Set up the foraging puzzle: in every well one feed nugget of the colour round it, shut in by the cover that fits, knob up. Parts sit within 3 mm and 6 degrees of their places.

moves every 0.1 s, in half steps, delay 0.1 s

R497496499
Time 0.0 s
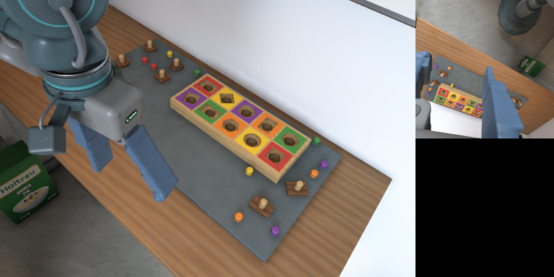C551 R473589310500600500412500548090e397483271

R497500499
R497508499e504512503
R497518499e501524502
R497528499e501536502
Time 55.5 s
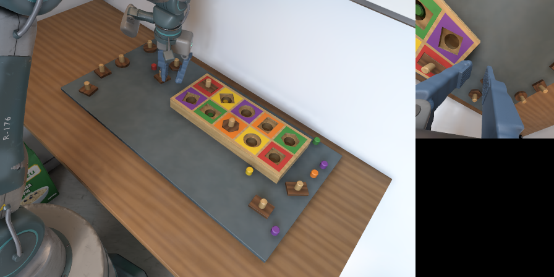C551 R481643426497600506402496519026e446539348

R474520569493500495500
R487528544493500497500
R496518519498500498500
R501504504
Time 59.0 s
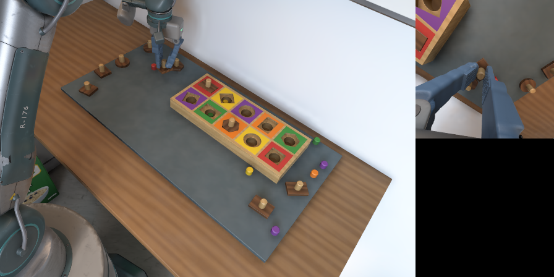C551 R480644439500600500404500527015e447545357

R594464480500526500500
R598476471500526500500
R598486459500524500500
R594494451502524499500
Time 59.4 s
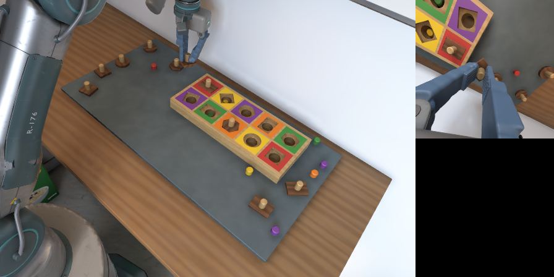C551 R499636435499600500410499545015e455547355

R587496442502524499500
R579498434500524500500
R571510426499524498500
R559526429500524497500
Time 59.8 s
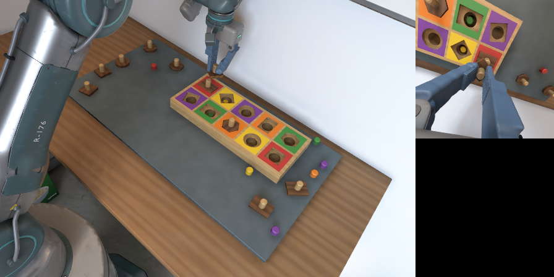C551 R519635423498600501420498560015e463547350

R532544454500522497500
R508550482500518500500
R497534497
R497510500
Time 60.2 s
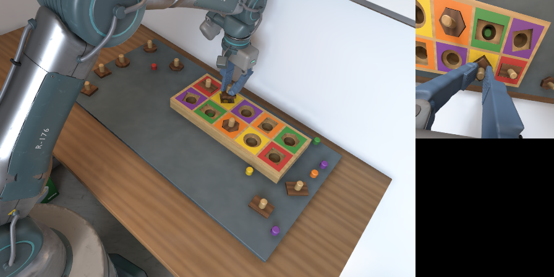C551 R527645413498600501432498573015e468547347

hold
hold
hold
hold
hold
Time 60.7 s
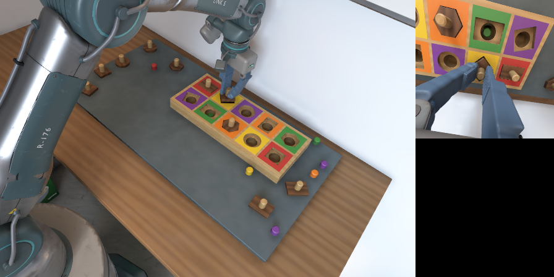C551 R527646414499600501432498573015e468547347

R496496499
hold
R497498500
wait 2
R499498499
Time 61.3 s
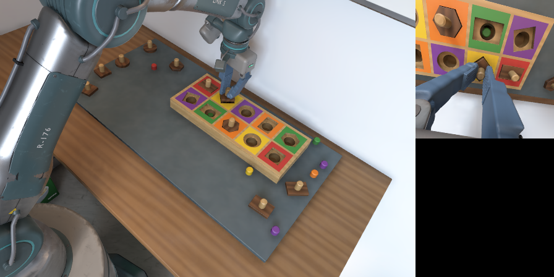C551 R527646414499600501432498573015e468547347

R497502497500502500500
R497506497
R499508499
R499506499
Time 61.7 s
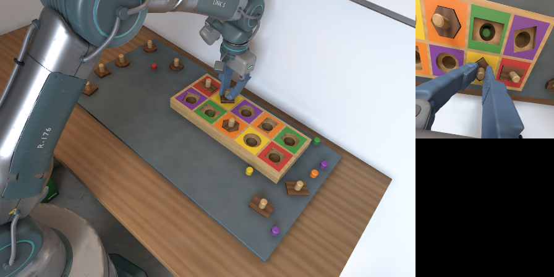C551 R527647414499600501432498573015e468548347

R499500499
hold
hold
R499500499
R499502499500500500511
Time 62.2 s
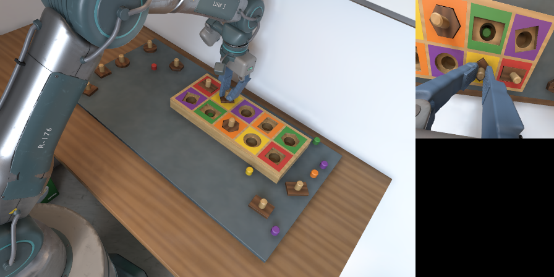C551 R527648413499600501432498573015e468548347

hold
hold
hold
hold
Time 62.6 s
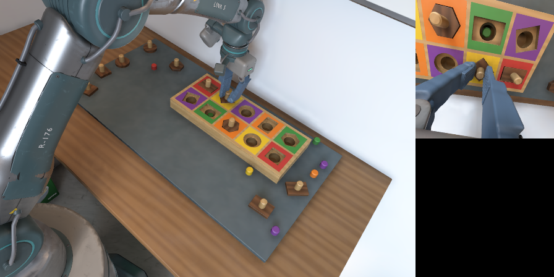C551 R527648413499600501432498573026e468548347

R497498500
hold
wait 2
R494468503
R484442512
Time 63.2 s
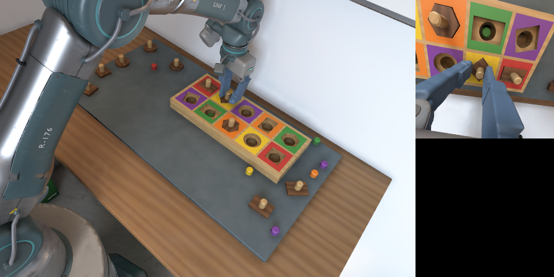C551 R526647414499600501432498574026e468548347

R456446528
R430472545
R418488555501500501500
R414494557503502503500
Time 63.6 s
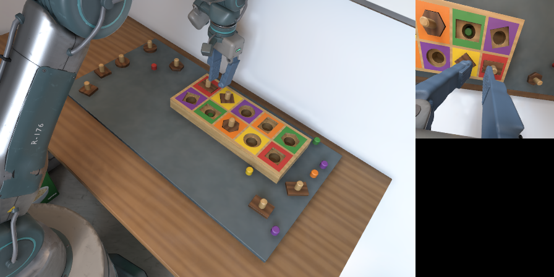C551 R514639423499600502432498573026e461545349

R414496557506502505500
R413498556509502508500
R415498556511504509500
R414498556511504509500
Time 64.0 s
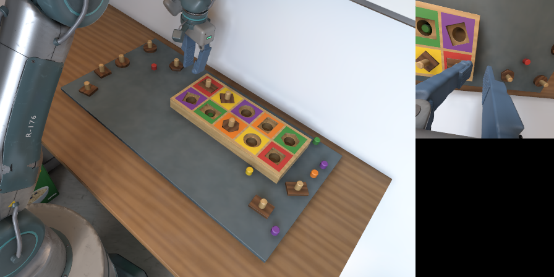C551 R495639435494600507434491575026e454545353

R416500556510504510500
R415504554510502510500
R417514554510502510500
R424524550510504510500
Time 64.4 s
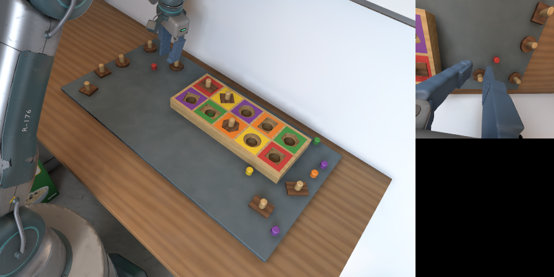C551 R477641448488598514437482575026e449546357

R448538535509504508500
R473542516508502505500
R491528504507502504500
hold
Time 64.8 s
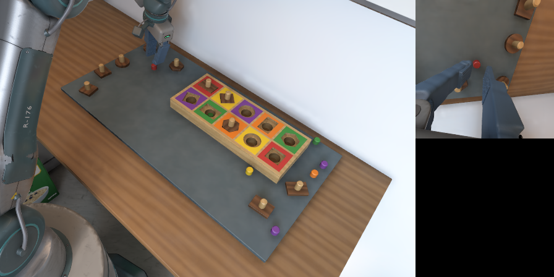C551 R469648453484597519439475575026e447548360

hold
hold
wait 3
R502498497
hold
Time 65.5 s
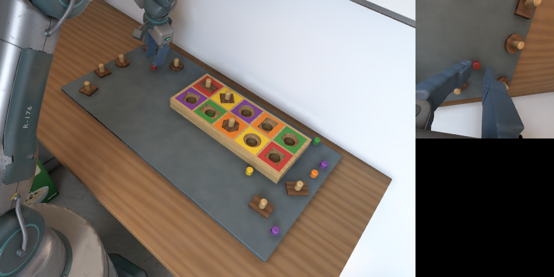C551 R469649453484597520440474575026e448548360

hold
hold
R499520497
R499542497
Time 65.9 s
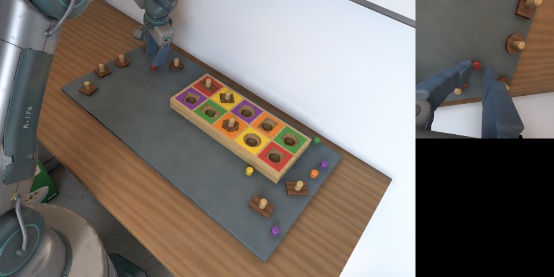C551 R470649453484597520440474575026e448548360

R499542497500498500500
R500524496
R500506496500500500500
hold
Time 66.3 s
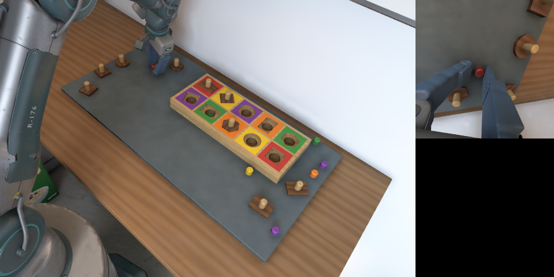C551 R469657453483597520439474575026e449550362

R501498498500500500491
hold
hold
R499496497
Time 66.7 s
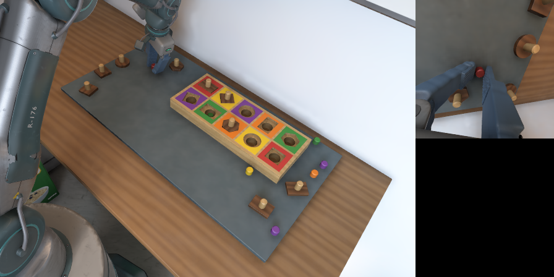C551 R470657453483597519439474575017e449550362

R499492497
R498476499
R500460500
R501468498
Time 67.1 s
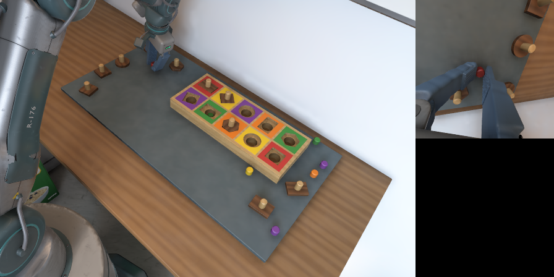C551 R470653453483597520439474575017e448549361

R499488497
hold
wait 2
R509468484
R520440465
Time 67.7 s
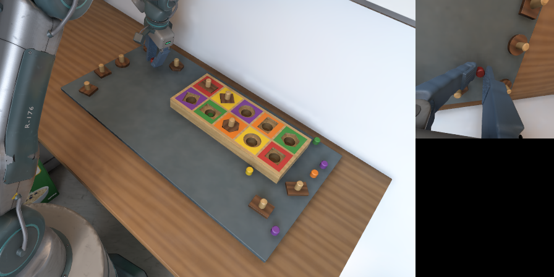C551 R470651452483597519439474575017e448547359

R538438439498500499500
R550458420
R560476412498500499500
R565488408
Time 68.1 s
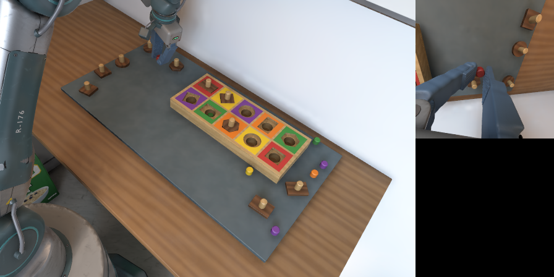C551 R478640439484597519439475575017e450539347

R565494408498500499500
R566498409497500498500
R570498411
R571498414497500498500
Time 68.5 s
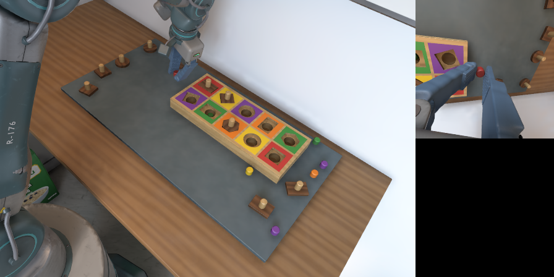C551 R493640419485597518439476575017e453535337

R573498415
R574498418497500498500
R576498419
R577498420497500498500
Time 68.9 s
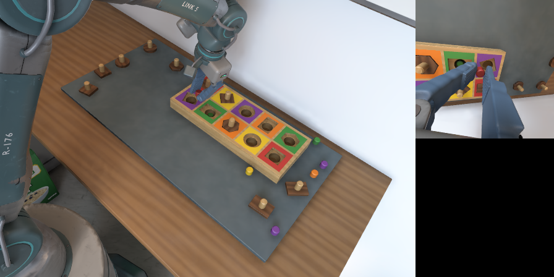C551 R509639401485597517439477576017e459535330

R581500423
R582500425498500496500
R584498429
R584498431497500498500
